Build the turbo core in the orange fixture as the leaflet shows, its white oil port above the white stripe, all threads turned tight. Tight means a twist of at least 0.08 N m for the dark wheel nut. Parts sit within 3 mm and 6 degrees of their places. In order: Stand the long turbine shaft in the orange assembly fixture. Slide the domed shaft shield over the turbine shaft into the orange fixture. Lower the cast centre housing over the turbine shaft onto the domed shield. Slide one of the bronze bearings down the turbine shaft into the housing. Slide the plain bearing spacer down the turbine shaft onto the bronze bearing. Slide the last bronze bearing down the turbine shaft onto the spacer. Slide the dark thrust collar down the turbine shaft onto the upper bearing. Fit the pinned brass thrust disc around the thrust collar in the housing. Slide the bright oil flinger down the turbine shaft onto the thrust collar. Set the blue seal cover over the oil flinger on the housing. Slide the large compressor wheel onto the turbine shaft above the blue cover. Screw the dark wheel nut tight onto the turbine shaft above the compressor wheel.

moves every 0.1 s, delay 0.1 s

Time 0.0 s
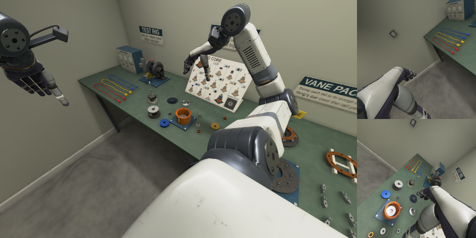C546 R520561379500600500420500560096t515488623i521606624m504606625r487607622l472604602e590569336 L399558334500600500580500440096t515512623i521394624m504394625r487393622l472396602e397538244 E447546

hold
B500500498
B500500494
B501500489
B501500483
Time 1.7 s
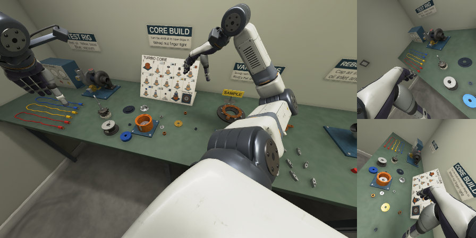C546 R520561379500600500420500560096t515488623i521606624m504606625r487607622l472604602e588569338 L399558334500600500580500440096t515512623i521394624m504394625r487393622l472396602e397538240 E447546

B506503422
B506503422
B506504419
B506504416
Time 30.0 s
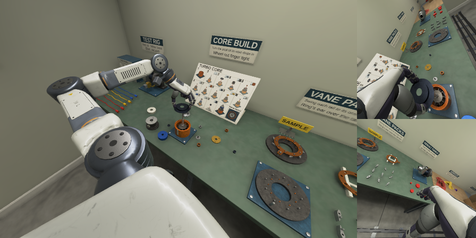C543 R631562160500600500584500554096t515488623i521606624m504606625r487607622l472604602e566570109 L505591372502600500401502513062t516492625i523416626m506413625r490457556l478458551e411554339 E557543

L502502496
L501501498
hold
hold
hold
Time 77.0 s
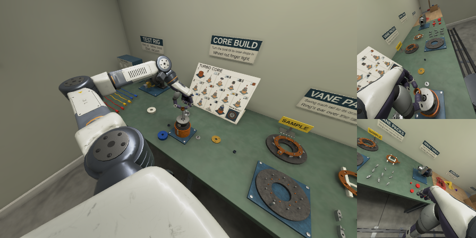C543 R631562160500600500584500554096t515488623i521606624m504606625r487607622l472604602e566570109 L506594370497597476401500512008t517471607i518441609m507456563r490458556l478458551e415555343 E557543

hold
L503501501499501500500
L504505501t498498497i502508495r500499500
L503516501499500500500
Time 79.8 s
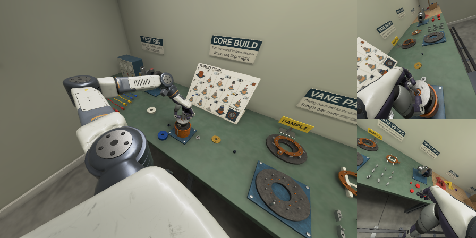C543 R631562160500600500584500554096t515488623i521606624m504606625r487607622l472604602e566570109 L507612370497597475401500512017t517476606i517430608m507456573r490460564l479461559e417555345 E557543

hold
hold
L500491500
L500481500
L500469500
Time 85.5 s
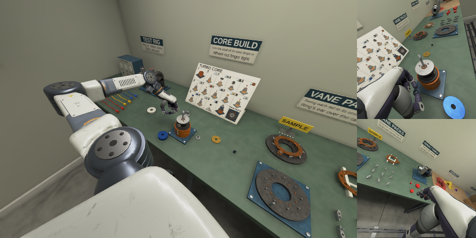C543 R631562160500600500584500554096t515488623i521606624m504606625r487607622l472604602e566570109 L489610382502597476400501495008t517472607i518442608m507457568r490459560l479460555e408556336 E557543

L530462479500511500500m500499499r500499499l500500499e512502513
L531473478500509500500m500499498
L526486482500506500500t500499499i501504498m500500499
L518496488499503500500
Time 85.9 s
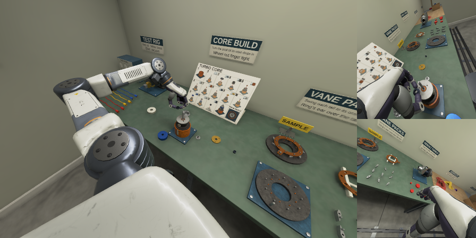C543 R631562160500600500584500554096t515488623i521606624m504606625r487607622l472604602e566570109 L501596373498597477401500511008t518472607i518442609m507456566r490458559l478460554e413556341 E557543

L511501493499502500500t499499499m500500501r500500501l501500501
L506503496
L503502498
hold
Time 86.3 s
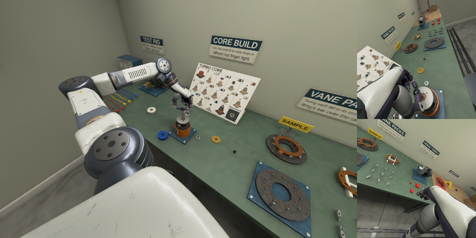C543 R631562160500600500584500554096t515488623i521606624m504606625r487607622l472604602e566570109 L506596370497597476401500513008t517472607i519442609m507456567r490458560l479460555e416555343 E557543

hold
hold
L502502500
L504504500
L503507499
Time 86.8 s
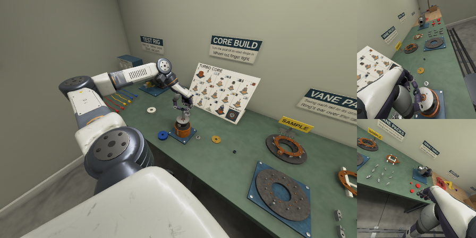C543 R631562160500600500584500554096t515488623i521606624m504606625r487607622l472604602e566570109 L506597370497597476401500513008t517472607i519442609m507456567r490458560l479460555e416555344 E557543

L501508500
L500509500
L500511500
L500519500
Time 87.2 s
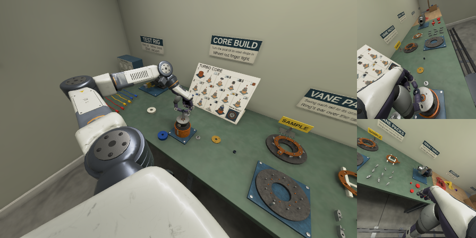C543 R631562160500600500584500554096t515488623i521606624m504606625r487607622l472604602e566570109 L507600370497597476401500513008t517472607i519442609m507456567r490458560l479460555e416555344 E557543

L500526500
L500526500
L500521500
L500513500
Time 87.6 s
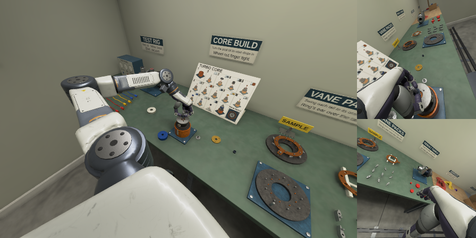C543 R631562160500600500584500554096t515488623i521606624m504606625r487607622l472604602e566570109 L507609370497597476401500513008t517472607i519442609m507456567r490458560l479460555e416555344 E557543

L500507500
L500503500
hold
hold
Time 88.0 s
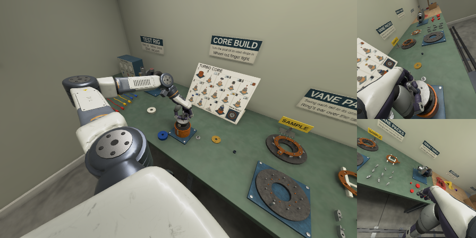C543 R631562160500600500584500554096t515488623i521606624m504606625r487607622l472604602e566570109 L507613370497597476401500513008t517472607i519442609m507456567r490458560l479460555e417555345 E557543

Lt500499499i500503499m500500501
Li500501500m500500501
Lt500501500i500499500m500500499
Lt500504500i500497500m500500499
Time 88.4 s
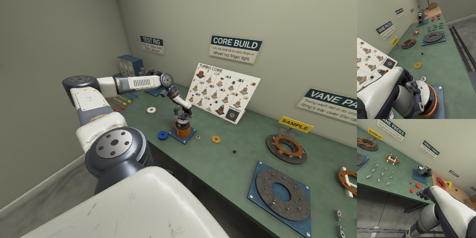C543 R631562160500600500584500554096t515488623i521606624m504606625r487607622l472604602e566570109 L507613370497597476401500513008t517472607i518442609m507456568r490458560l479460555e417555345 E557543

Lt499506502i499494500
Lt500505500i499489499m500501503r500500502l500500502
Lt500500499i499491499m500501505l500501503
Lm500500506l500501504
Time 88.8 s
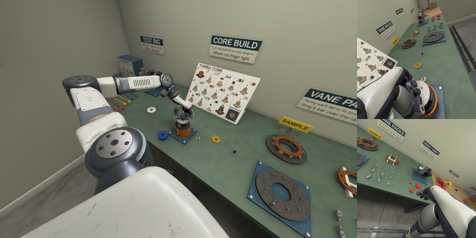C543 R631562160500600500584500554096t515488623i521606624m504606625r487607622l472604602e566570109 L507613370497597476401500513016t517477608i518436609m507456567r490458561l479460555e417555345 E557543

Lr500500502
Lm499500503r500500502
Lr500500502
hold
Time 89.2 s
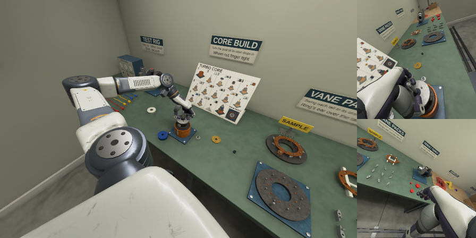C543 R631562160500600500584500554096t515488623i521606624m504606625r487607622l472604602e566570109 L507613370497597476401500513017t517476606i517430608m506457574r490459564l478461559e417555345 E557543

Lr500501501
Lr500501501
hold
Lr500501501l500500501
L500494500t499510504i498489504
L500485500t498512506i498487506
L500472500t498511506i498489506
L500461500t498506504
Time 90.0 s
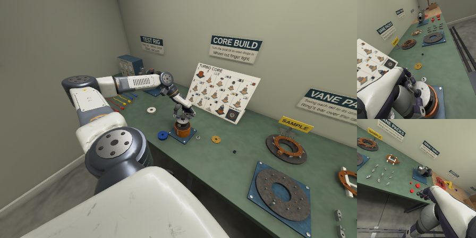C543 R631562160500600500584500554096t515488623i521606624m504606625r487607622l472604602e566570109 L507609370497597476401500513031t516485611i516420613m506457574r490460566l478461560e416554344 E557543

L510463497501503501500
L528477492501508501500
L542493489501513500500t501501500
L546506488501516500500
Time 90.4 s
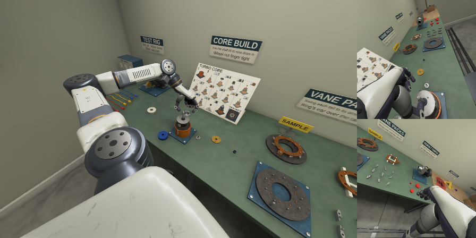C543 R632562160500600500584500554096t515488623i521606624m504606625r487607622l472604602e566570109 L512597368496597477402500518037t514489613i515417615m506457574r490460566l478461560e420554347 E557543

L543514489501517499500
L540517489501518499500
L536519490501518499500e542499520
Re498498499 L534521490501518499500e542498517
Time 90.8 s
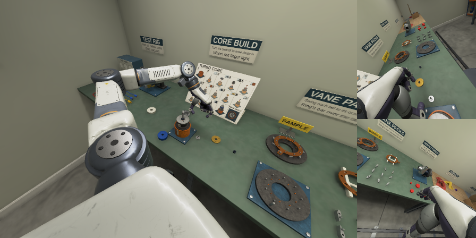C543 R631562160500600500584500554096t515488623i521606624m504606625r487607622l472604602e566570109 L529601364491598480409500541037t515490613i515417615m506457574r490460566l478461560e437554358 E557543

Re500502500 L533523490501518499500
L531525491502517499500
L529529491502517499500
L527533493501518498500
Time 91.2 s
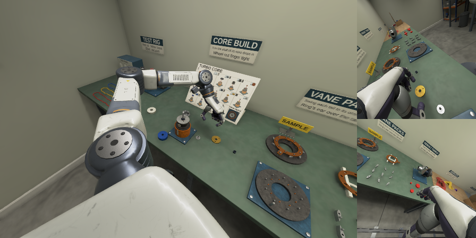C543 R631562160500600500584500554096t515488623i521606624m504606625r487607622l472604602e566570109 L543610360487598484422500563037t515490613i515417615m506457574r490460566l478461560e455554364 E557543

L523537494501517498500
L518541495501515499500
L511538496501511499500e527514500
L505532498501507499500e516511499
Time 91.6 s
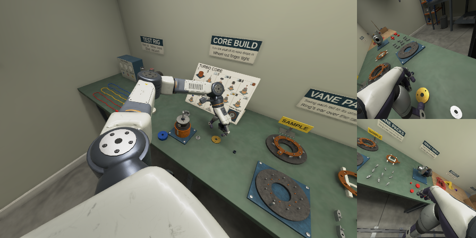C543 R631562160500600500584500554096t515488623i521606624m504606625r487607622l472604602e566570109 L552626357486598489440500580037t515490613i515417615m506457574r490460566l478461560e471560365 E557543

L501521500501503499500e510506500
L500513500500501500500
L500506500
L500503500
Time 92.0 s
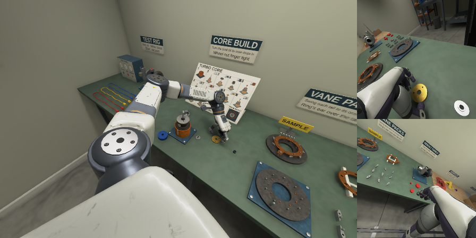C543 R631562160500600500584500554096t515488623i521606624m504606625r487607622l472604602e566570109 L554635357486599490445500584037t515490613i515417615m506457574r490460566l478461560e476563365 E557543

hold
hold
hold
L501505500
L501510500
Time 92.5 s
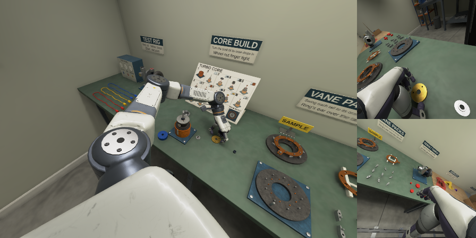C543 R631562160500600500584500554096t515488623i521606624m504606625r487607622l472604602e566570109 L554636357486599490445500584037t515490613i515417615m506457574r490460566l478461560e476563365 E557543

L501511499
L501507500
hold
hold
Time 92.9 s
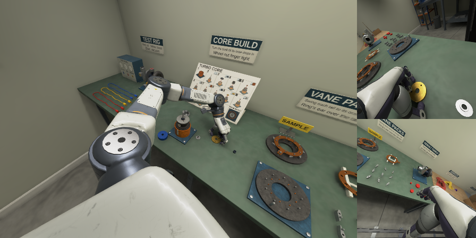C543 R631562160500600500584500554096t515488623i521606624m504606625r487607622l472604602e566570109 L555640357486598490445500584037t516490613i515417615m506457574r490460566l478461560e478565365 E557543

Lt499500501
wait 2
Lt500495494i501504493
L500502500
Lt501495494i501504494
